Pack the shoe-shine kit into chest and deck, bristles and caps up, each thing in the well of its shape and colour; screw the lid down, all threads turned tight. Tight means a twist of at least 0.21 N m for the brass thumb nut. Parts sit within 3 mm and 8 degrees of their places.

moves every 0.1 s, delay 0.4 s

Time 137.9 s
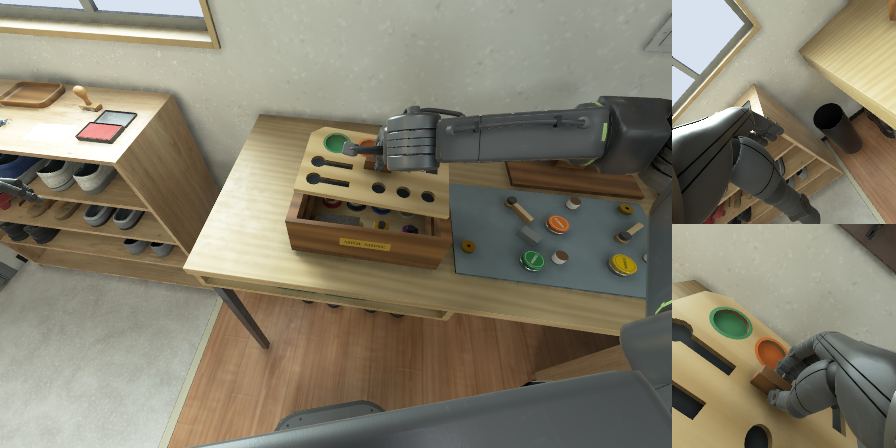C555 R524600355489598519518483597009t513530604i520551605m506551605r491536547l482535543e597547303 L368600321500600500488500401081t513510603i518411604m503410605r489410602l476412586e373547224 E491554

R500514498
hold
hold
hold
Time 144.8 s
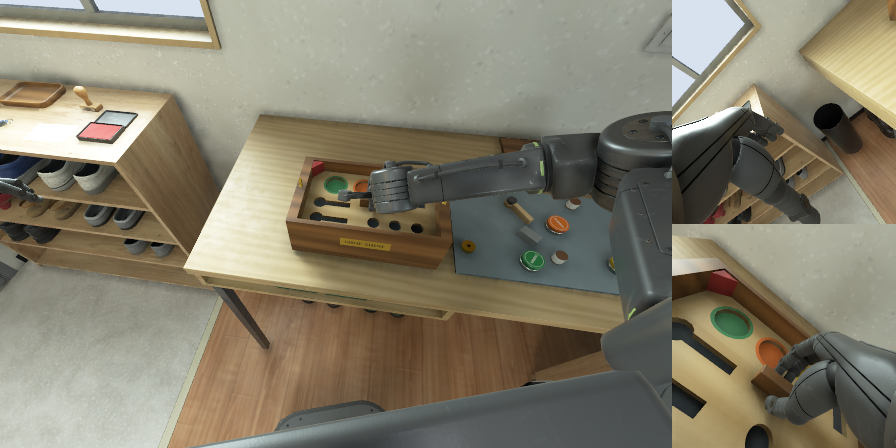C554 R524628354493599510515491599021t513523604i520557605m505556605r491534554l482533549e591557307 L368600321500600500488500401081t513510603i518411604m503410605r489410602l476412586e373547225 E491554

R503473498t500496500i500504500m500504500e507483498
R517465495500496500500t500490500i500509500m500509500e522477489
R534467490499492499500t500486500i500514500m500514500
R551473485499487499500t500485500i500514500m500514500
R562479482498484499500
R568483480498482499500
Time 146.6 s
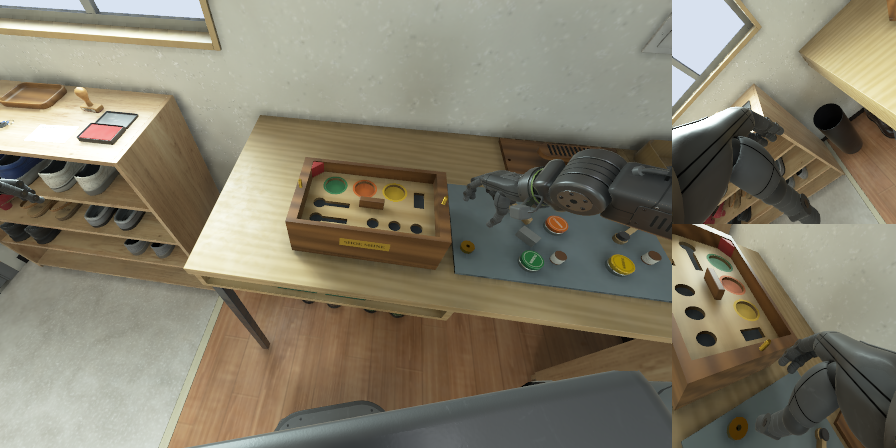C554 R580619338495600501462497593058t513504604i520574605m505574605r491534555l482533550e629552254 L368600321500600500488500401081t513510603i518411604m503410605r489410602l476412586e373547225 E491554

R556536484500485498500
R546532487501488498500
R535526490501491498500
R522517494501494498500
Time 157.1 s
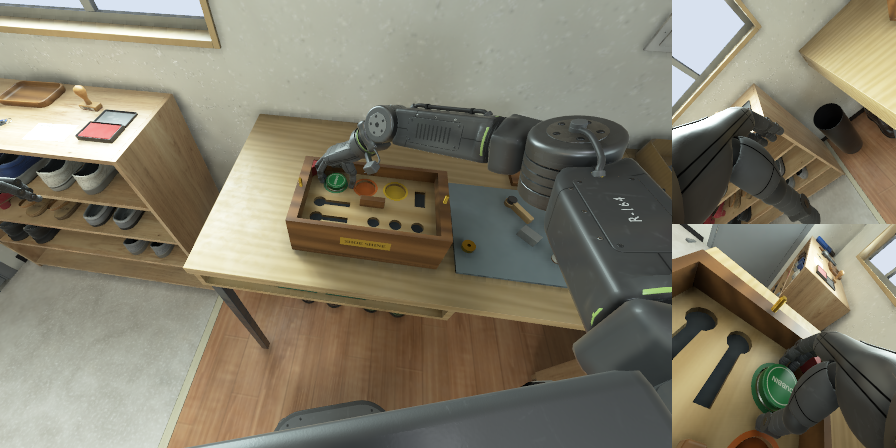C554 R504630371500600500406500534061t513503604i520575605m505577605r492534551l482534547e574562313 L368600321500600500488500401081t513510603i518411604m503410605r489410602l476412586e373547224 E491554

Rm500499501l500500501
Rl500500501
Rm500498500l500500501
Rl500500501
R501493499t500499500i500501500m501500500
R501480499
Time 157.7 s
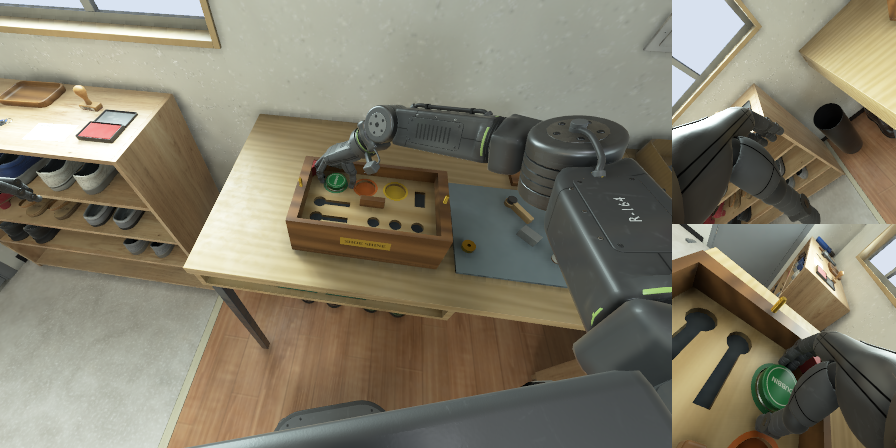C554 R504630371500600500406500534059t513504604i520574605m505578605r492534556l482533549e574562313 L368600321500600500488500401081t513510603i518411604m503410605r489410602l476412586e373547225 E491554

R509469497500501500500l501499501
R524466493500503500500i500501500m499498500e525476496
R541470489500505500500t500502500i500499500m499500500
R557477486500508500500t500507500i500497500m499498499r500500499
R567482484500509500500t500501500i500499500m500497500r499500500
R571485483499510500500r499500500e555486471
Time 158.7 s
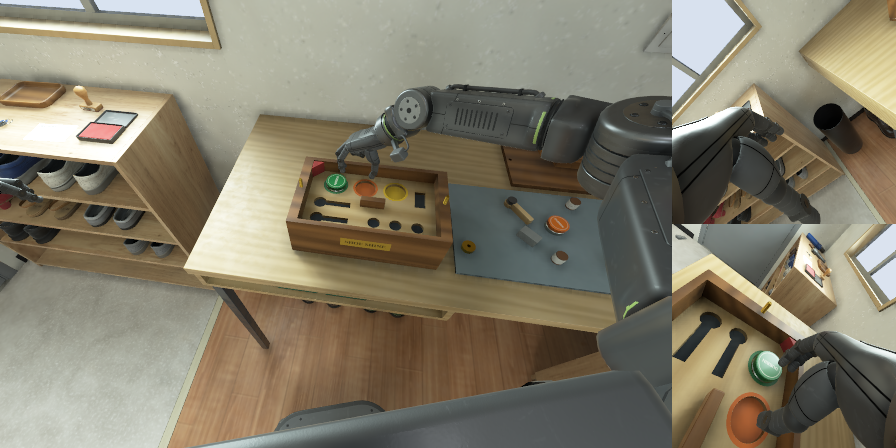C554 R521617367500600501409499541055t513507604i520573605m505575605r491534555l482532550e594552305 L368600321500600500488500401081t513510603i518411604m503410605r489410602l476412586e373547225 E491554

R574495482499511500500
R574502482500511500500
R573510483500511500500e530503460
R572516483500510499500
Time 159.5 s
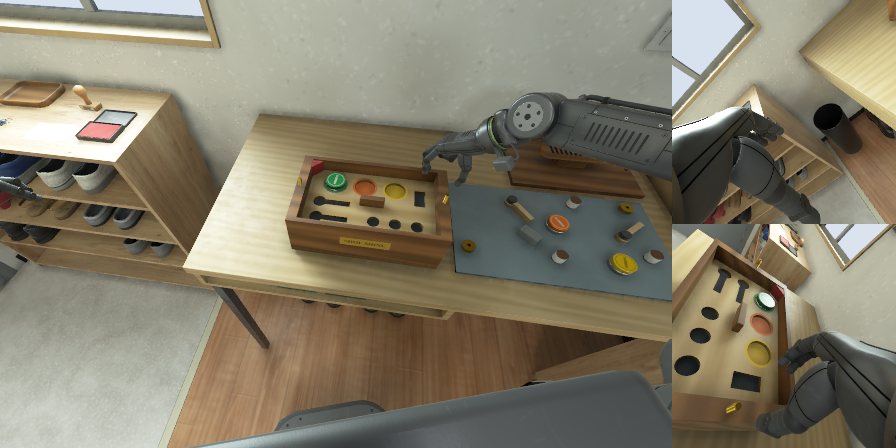C554 R565613357499600501420499560057t513505604i520574605m505574606r492534556l482532550e619550280 L368599321500600500488500401081t513510603i518411604m503410605r489410602l476412586e373547225 E491554

R566533484500509499500
R566534484500510499500
R564534485500510499500
R562533486500509499500
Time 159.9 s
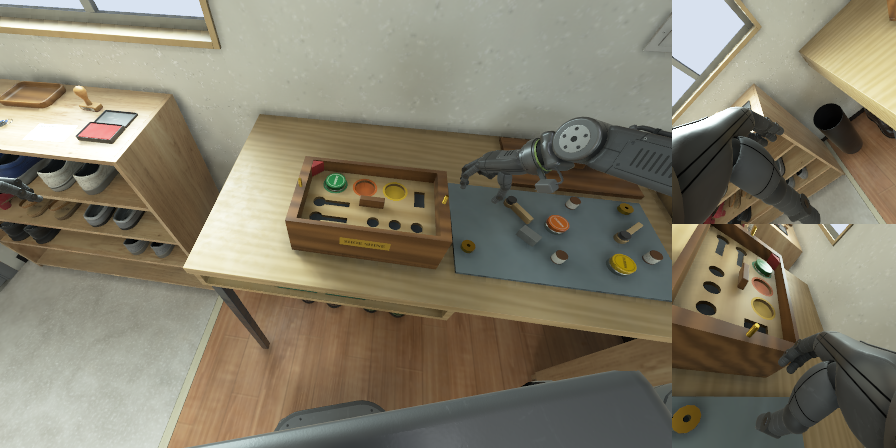C554 R586622353500600500427500568057t513505604i520574605m505574606r492534556l482532550e624553271 L368600321500600500488500401081t513510603i518411604m503410605r489410602l476412586e373547225 E491554

R555530487500508499500
R544527489500506499500
R530520492
R517512495501503499500
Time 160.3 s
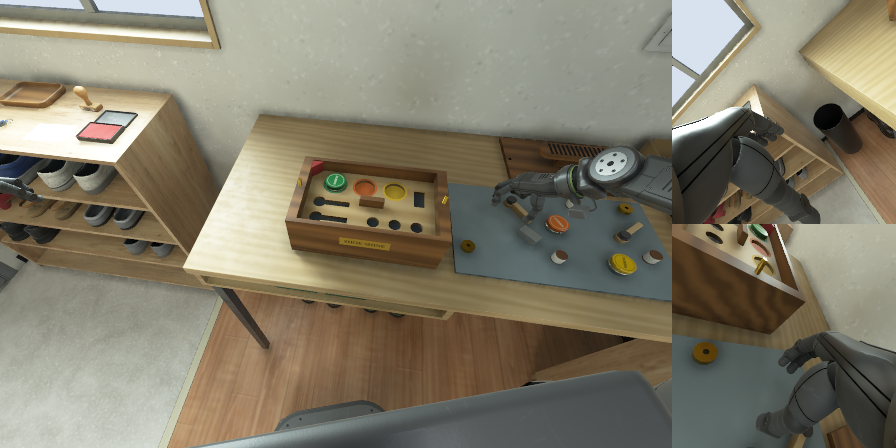C554 R603631349500600500433500574057t513505604i520574605m505574606r492534556l482532550e626554267 L368600321500600500488500401081t513510603i518411604m503410605r489410602l476412586e373547225 E491554

hold
hold
R501500499500500500500
hold
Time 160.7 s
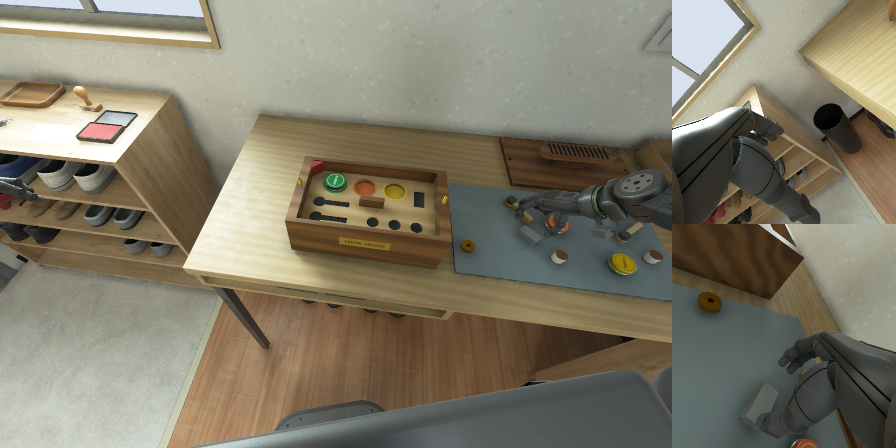C554 R619640345500600500439500579057t513505604i520574605m505574606r492534556l482532550e625557267 L368600321500600500488500401081t513510603i518411604m503410605r489410602l476412586e373547225 E491554

hold
hold
R498505499
R497510499t500504500i500497500m500497500
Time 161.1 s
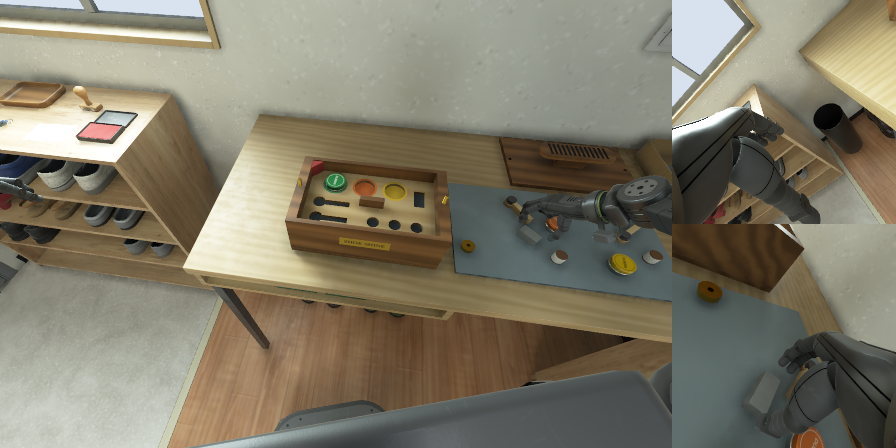C554 R620641345501600500440500580057t513505604i520574605m505574606r492534556l482532550e625557267 L368600321500600500488500401081t513510603i518411604m503410605r489410602l476412586e373547225 E491554

R497516499i500499500m500498499
R498518499t500510500i500496500m500496499r499500498l500501499
R499514499t500502500i500499500m500499500r499500500l500501500
Rt500507500i500495500m500496500r500500499l500500499
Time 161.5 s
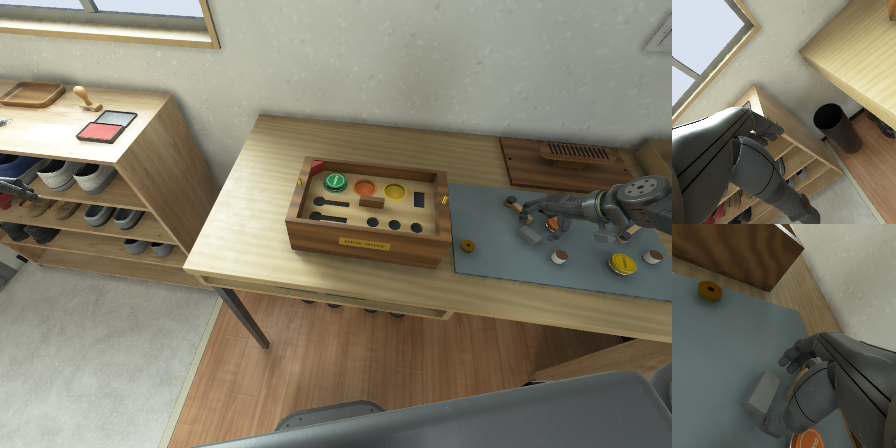C554 R620642345500600500440500580057t513505604i520574605m505574606r492534556l482532550e625558267 L368600321500600500488500401081t513510603i518411604m503410605r489410602l476412586e373547225 E491554

R500503499t500497500i500499500m500500501r500500501l500500501
Rt500502500i500498500m500498500
Rt500502500
Rt500510499i500495500m500495499r500500499l500500499
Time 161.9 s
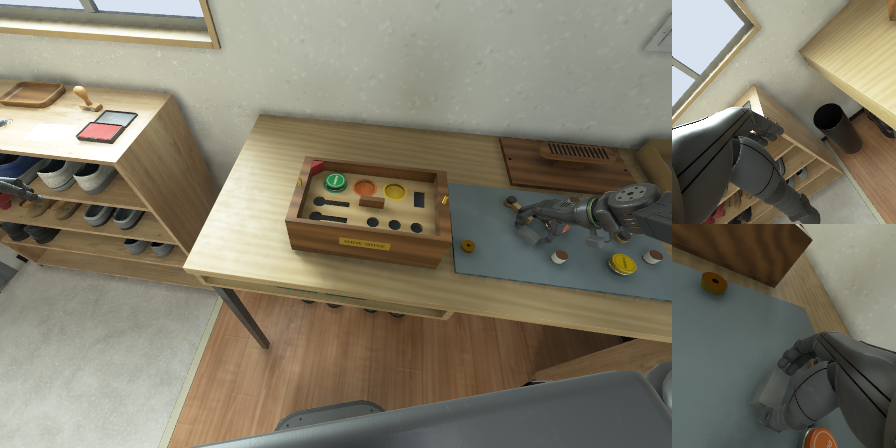C554 R620647345500600500440500580047t513511604i520571605m505571605r491534555l482533550e624560269 L368600321500600500488500401081t513510603i518411604m503410605r489410602l476412586e373547225 E491554

Rt501516497i499492499m500492498r500500497l500500498
Rt501518497i499491499m500491498l501500498
Rt501518497i499490499m500490499l501500498
Rr500500498l501501498
Rr500500498
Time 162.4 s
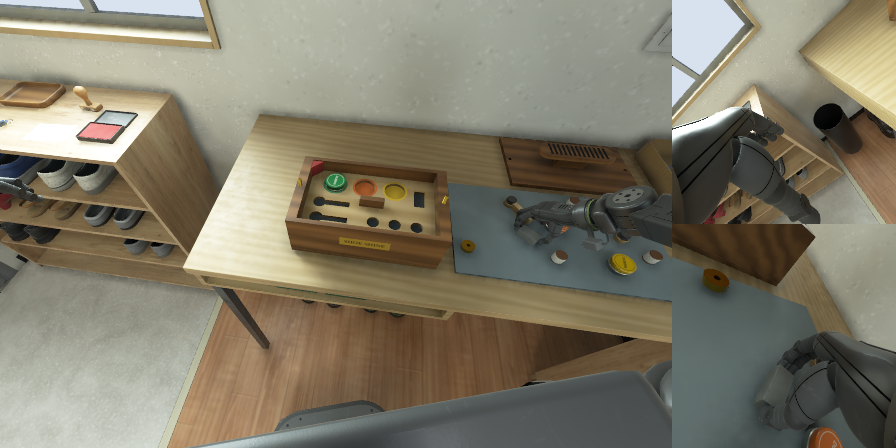C554 R620648345500600500440500580044t513513604i520569605m505569605r492534555l482533550e624560269 L368600321500600500488500401081t513510603i518411604m503410605r489410602l476412586e373547225 E491554

Rm500491498r500500498l500500498
hold
Rr500500498l500500498
hold
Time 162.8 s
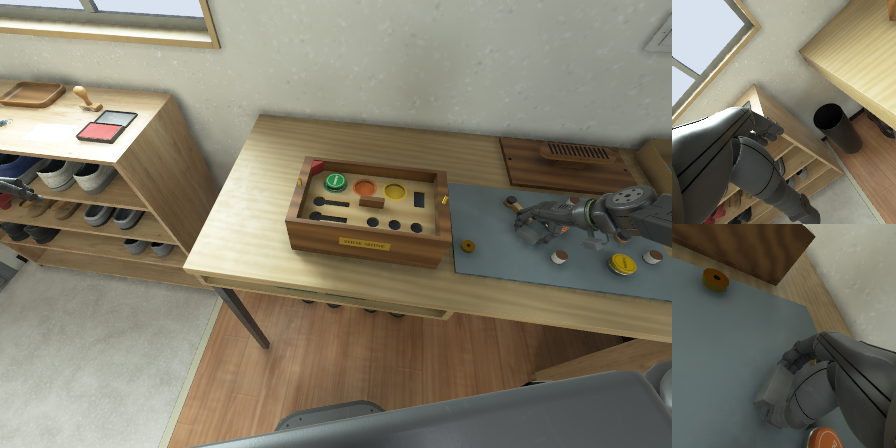C554 R620648345500600500440500580041t513514604i520567605m505568605r492534552l482534547e624560269 L368600321500600500488500401081t513510603i518411604m503410605r489410602l476412586e373547225 E491554

hold
R499499499r500501498l500501498
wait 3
R496489500500502500500
R490478501500504500500t502519496r500501499
R477468504500508500500
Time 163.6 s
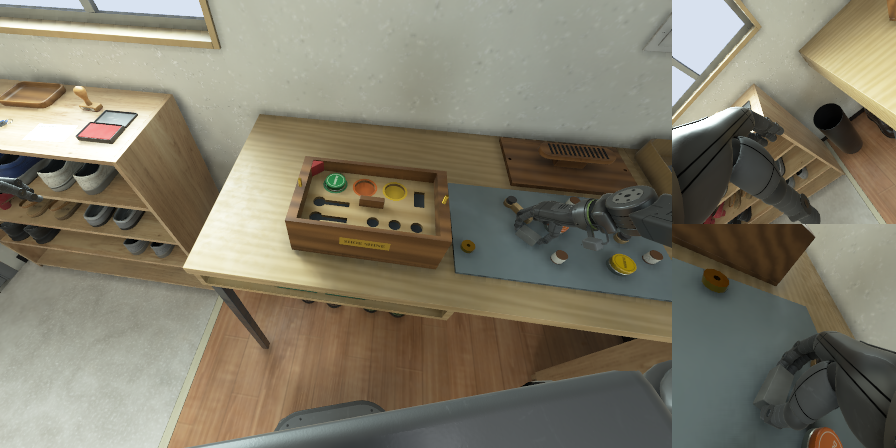C554 R619648345500600500440500580041t513514604i520567605m506567605r492534548l482535543e624560269 L368600321500600500488500401081t513510603i518411604m503410605r489410602l476412586e373547225 E491554

R463463506500512500500
R451461508500516500500
R444460510500519501500
R441460511500520501500
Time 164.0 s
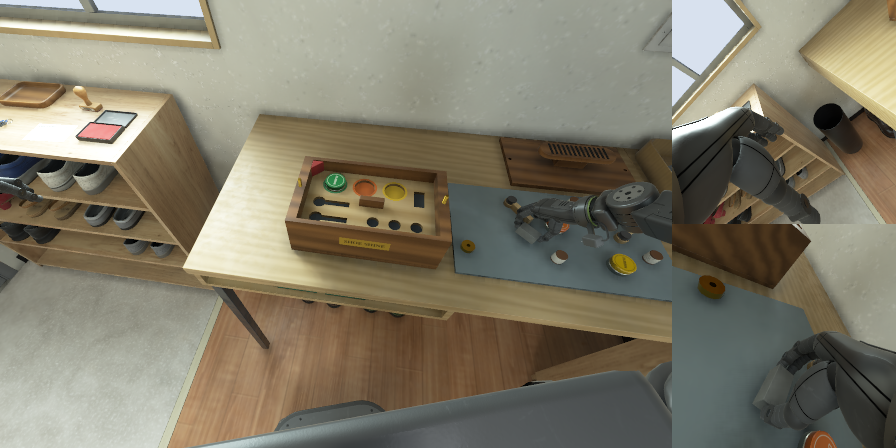C554 R617643345500600500443500582041t513514604i520567605m506567605r492535547l482535543e625558267 L368600321500600500488500401081t513510603i518411604m503410605r489410602l476412586e373547225 E491554

R440461512501521501500
R440461512501521501500e496492515
R441461512502521500500
R441461512502521500500
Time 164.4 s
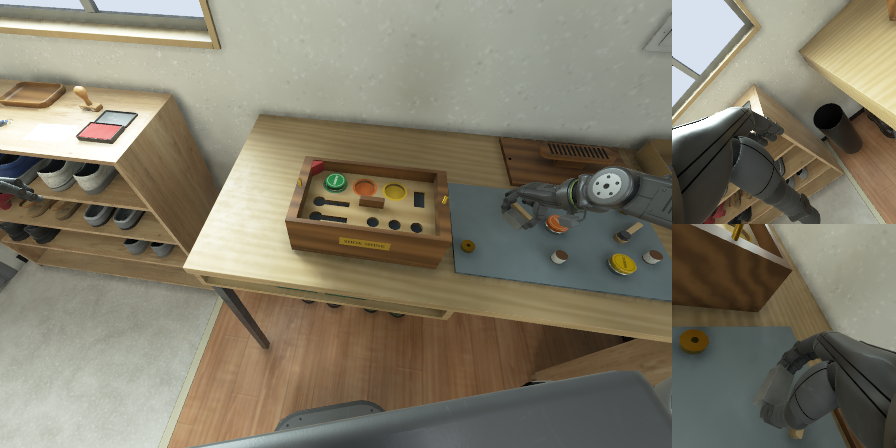C554 R601631348500600499458501591041t513514604i520567605m506567605r492535547l482535543e627553264 L368600321500600500488500401081t513510603i518411604m503410605r489410602l476412586e373547225 E491554

R441462512501522500500
R440465512501522501500
R440471512501522501500e474493547
R443486511501520500500e469495549
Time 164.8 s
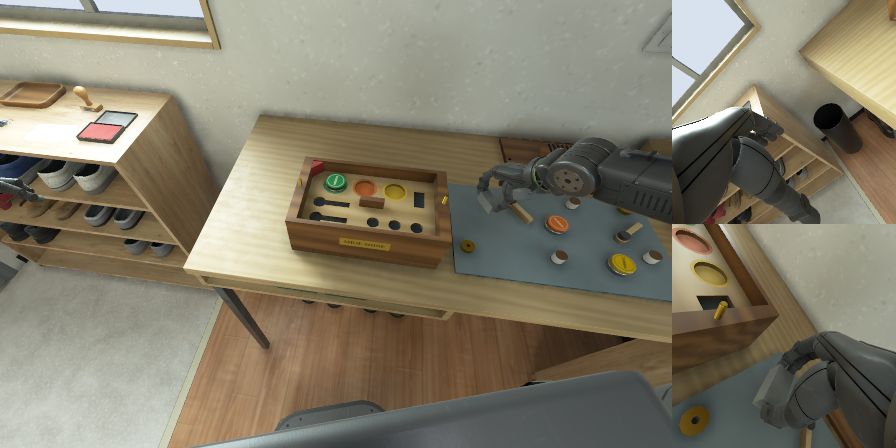C554 R585622352500600499476501597041t513514604i520567605m506567605r492535547l482535543e626552267 L368600321500600500488500401081t513510603i518411604m503410605r489410602l476412586e373547225 E491554

R449503509500518500500
R459524507500514500500
R469538505500511500500
R480542503501507500500
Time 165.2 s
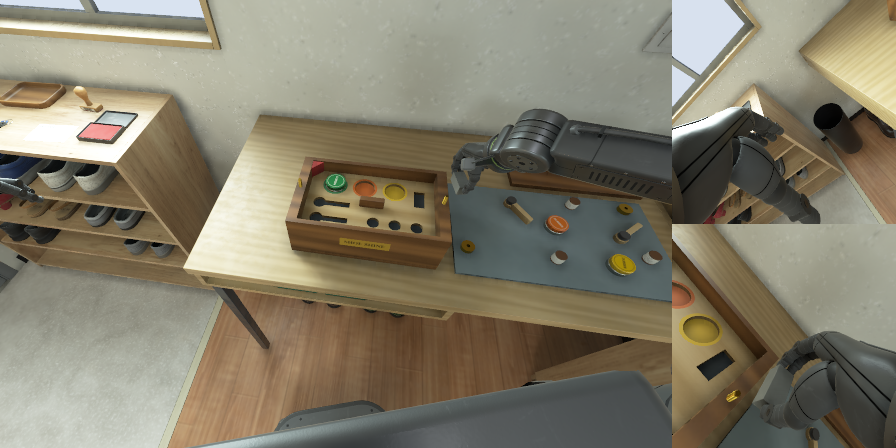C554 R567612356500600500498500600041t513514604i520567605m506567605r492535547l482535543e621551278 L368600321500600500488500401081t513510603i518411604m503410605r489410602l476412586e373547225 E491554

R488537501501505500500
R494525499
hold
hold
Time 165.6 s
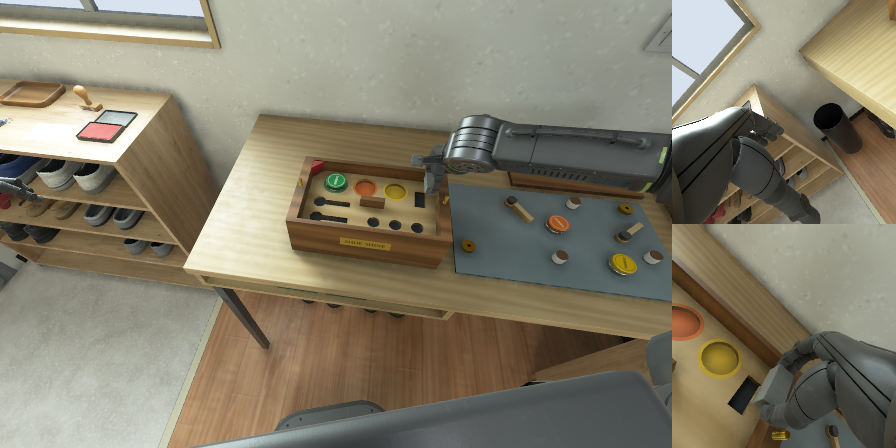C554 R554618358500600499514501599041t513514604i520567605m506567605r492535547l482535543e612551291 L368600321500600500488500401081t513510603i518411604m503410605r489410602l476412586e373547225 E491554

hold
hold
hold
hold
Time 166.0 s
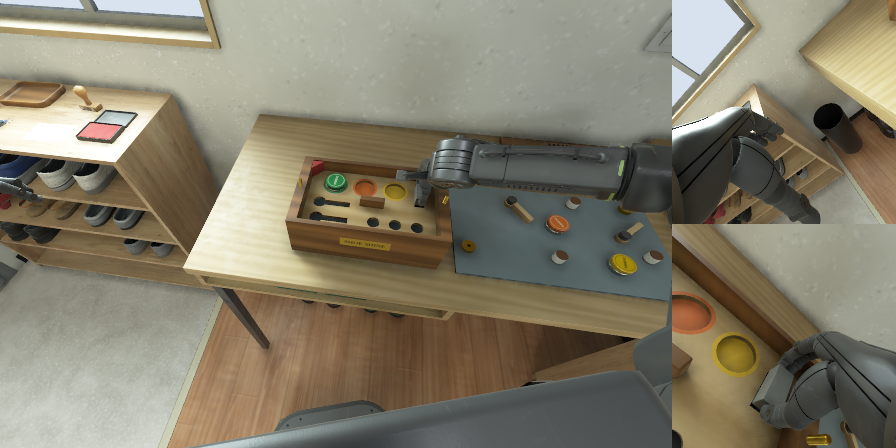C554 R552626359500600500517500599041t513514604i520567605m506567605r492535547l482535543e607556295 L368600321500600500488500401081t513510603i518411604m503410605r489410602l476412586e373547225 E491554

hold
R502499500
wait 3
Rt500518496i500491499m499491498r499501500
hold
hold
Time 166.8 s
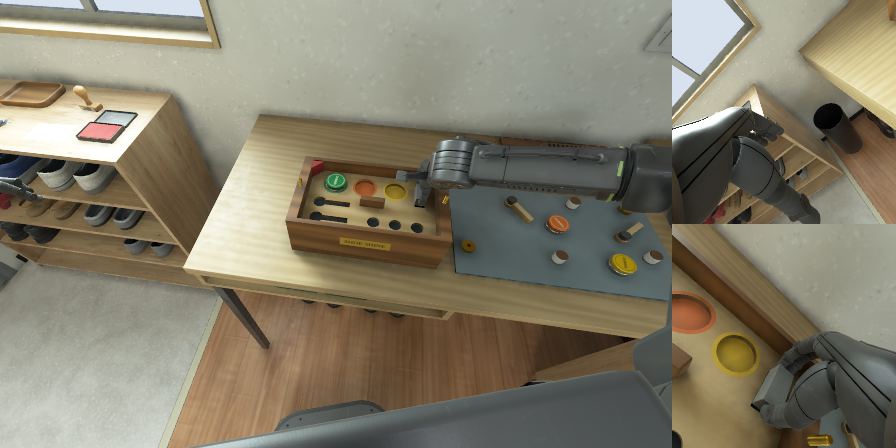C554 R552626359500600500517500599041t513514604i520567605m506567605r492535547l482535543e607556295 L368600321500600500488500401081t513510603i518411604m503410605r489410602l476412586e373547225 E491554

R501501499500500499500
R501502499500499496500
R501504499500499495500
R501505499
R502506499
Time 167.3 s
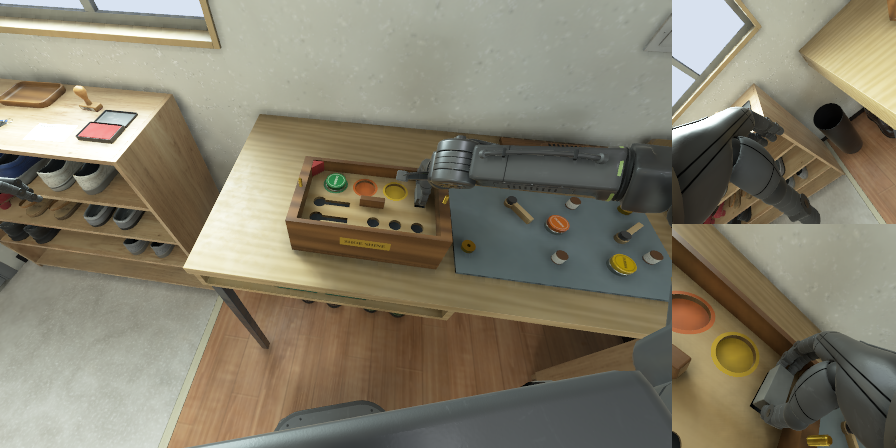C554 R552626359500600500517500599041t512514604i520567605m505567605r491536547l482535543e607556295 L368600321500600500488500401081t513510603i518411604m503410605r489410602l476412586e373547225 E491554

R501506499
R501505499
R501505498
R501505498e498499502
